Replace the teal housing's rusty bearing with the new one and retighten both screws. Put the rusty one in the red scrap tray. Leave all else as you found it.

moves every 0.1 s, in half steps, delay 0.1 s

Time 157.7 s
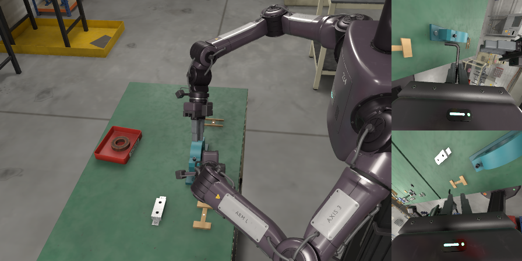C541 R489720486493583445554550568018e561647555 L500729468504558581506419558006e543684352

R503498464497478514500
R503502470499484510500
R502508476499490508500
R500512480498494504500
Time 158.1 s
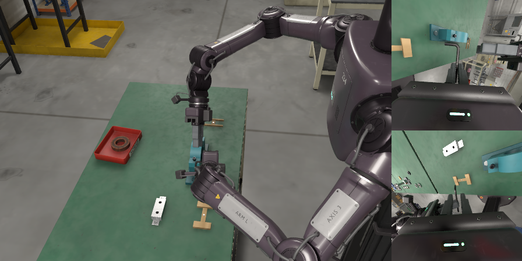C541 R489721478494582443537555575018e559647553 L500729468504558581506419558006e543684352

R501512486
R501510490
R502506496500500502500
hold
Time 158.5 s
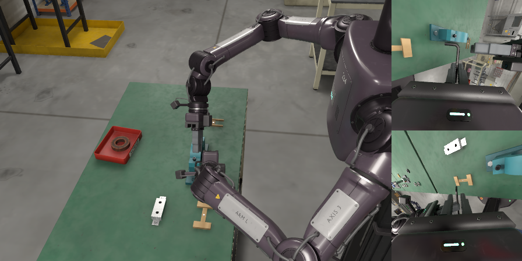C541 R489724475494581442535556575018e557649551 L500729468504558581506419558006e543684352

R504498500
hold
hold
R501504494
R503510488502500498500
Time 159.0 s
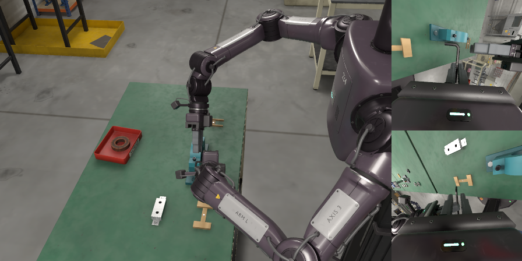C541 R489724475494581442535556575018e558649551 L500729468504558581506419558006e543684352

R502518482
R502524478
R502526480
R502524482
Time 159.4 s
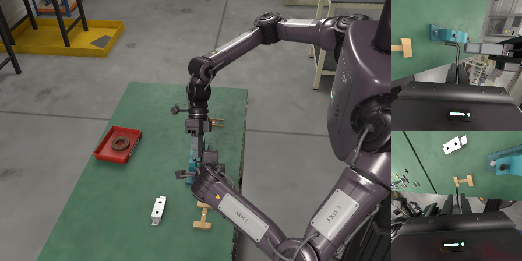C541 R489728472495582443535555576018e556651549 L500729468504558581506419558006e543684352

R501518486
R501510490500500500482
R501504494
hold
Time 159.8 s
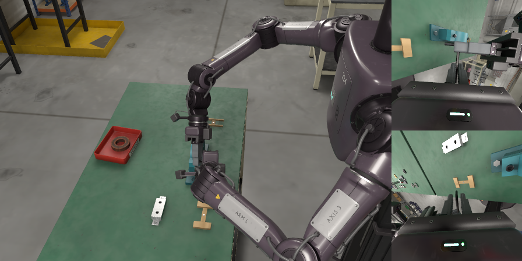C541 R489732469495582443535555576018e554653546 L500729468504558581506419558006e543684352

hold
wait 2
L502498500500500500512
hold
hold
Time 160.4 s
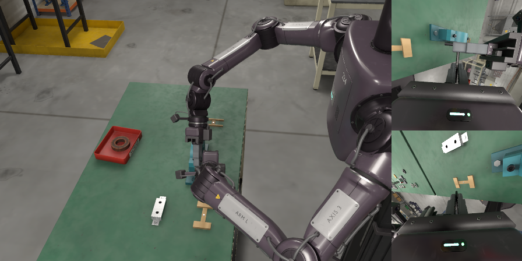C541 R489732469495582443535555576005e554654546 L500728468504558581506419558006e543684352

hold
hold
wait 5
R502498502
hold
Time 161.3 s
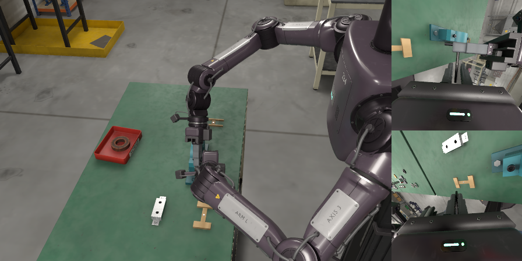C541 R489732469495582443535555576005e554654546 L500728468504558581506419558018e543684352

hold
hold
L502488482
L501472462
L500456438
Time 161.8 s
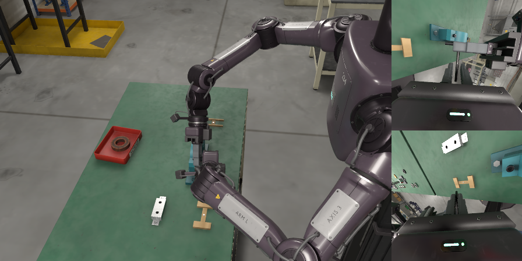C541 R488732469495582443535555576005e554654546 L500727466504558581506419558018e543684351

R504498500 L499446424
R505496506502492504500 L500452436
R503494514507482511500 L500466456
R500498526516464521500 L500484480
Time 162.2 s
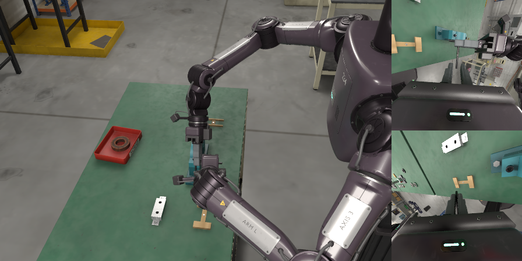C541 R489732469495582443532555577005e554653546 L499717452504558581506419558018e547677340

R499504538523446528500
R496508543527428536500 L502498502
R496512547531416537500
R498514546533410535500
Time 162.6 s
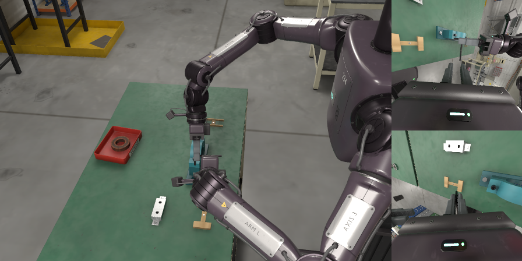C541 R488733477497589455488544589005e551646545 L499715449504558581506419558018e547676338

R498514544533408529500e467452465
R498514546532406523500e464452459
R496512547532404519500e470464459
R498510542529410511500
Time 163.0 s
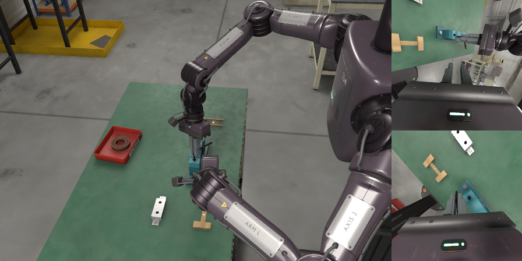C541 R487737487499598478424514563005e544636539 L499715449504558581506419558018e547676338

R497508538527420506500
R499506530518438504500
R502504520512460501500
R503500510506480499500
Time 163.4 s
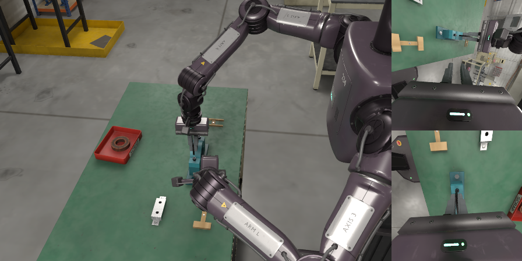C541 R485739495501600497400501509005e540631532 L499715449504558581506419558018e547676338

hold
hold
R502512502499490514500
R502524502498480526500
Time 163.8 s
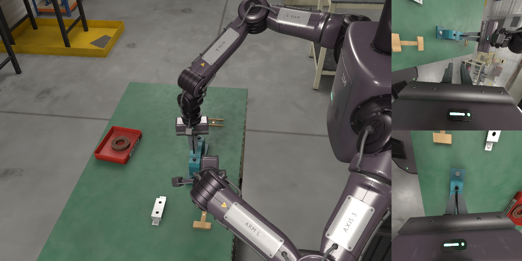C541 R485739497501600500400501500005e539630530 L499715449504558581506419558018e547676338

R506522501499486528500
R506514501497496528500e524514538
R506510499496500526500e526524540
R504508500498500522500e521522532
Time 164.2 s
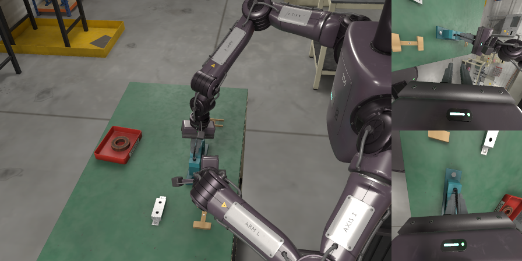C541 R486744497481598498402481490005e544631539 L499715449504558581506419558018e547676338

R504508500499500512500e511518515
R500506500e500510500
R502506500
hold
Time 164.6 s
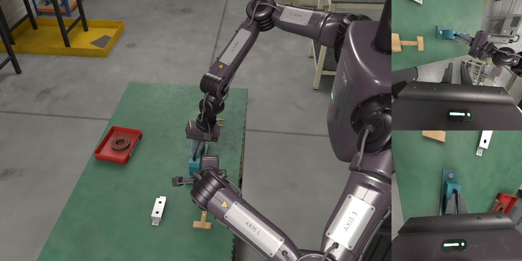C541 R486745497470595497405470491005e548635543 L499715449504558581506419558018e547676338

hold
hold
R502504502
R502502502
R506502501
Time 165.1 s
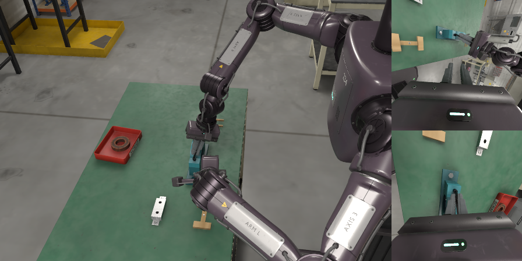C541 R486745497470595497405470491005e548635543 L499715449504558581506419558018e547676338

R508502501
R510504501
R512504501500500496500
R506504501502500482500
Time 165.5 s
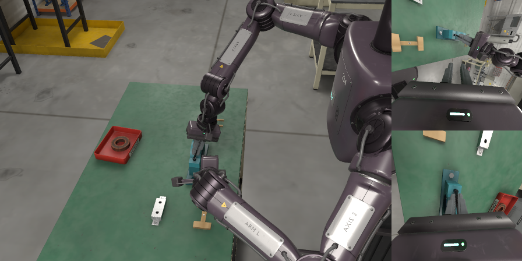C541 R487746497470595497405470491005e548635544 L499715449504558581506419558018e547676338

R502504502503500468500
R500504502505500461500
R498504500505500463500
R500502500504500478500
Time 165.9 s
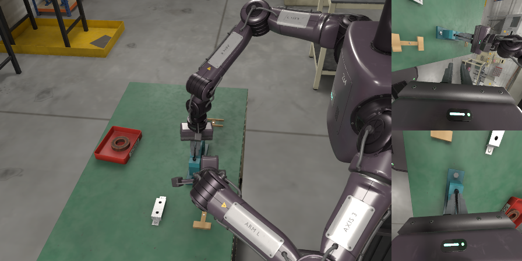C541 R486746497493600499401493490005e542635536 L499715449504558581506419558018e547676338

R502500500
hold
hold
hold
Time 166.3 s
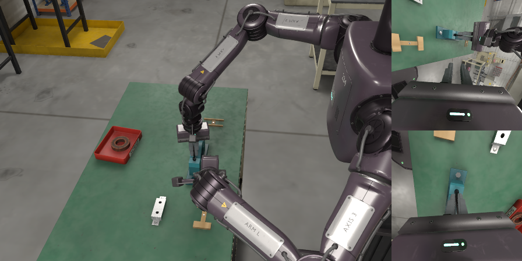C541 R485746497499600500400499490005e539636530 L499715449504558581506419558018e547676338

hold
R506500501500548500500
R508500501500594500500
R508500499498608500500
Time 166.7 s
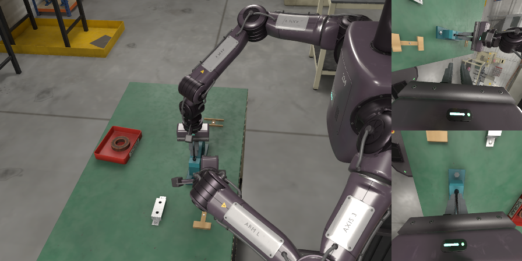C541 R486746497499600501401499515005e540637531 L499715449504558581506418558018e547676338

R508500497498610500500
R508500497498612500500
R508500495500612500500
R506500495500610500500
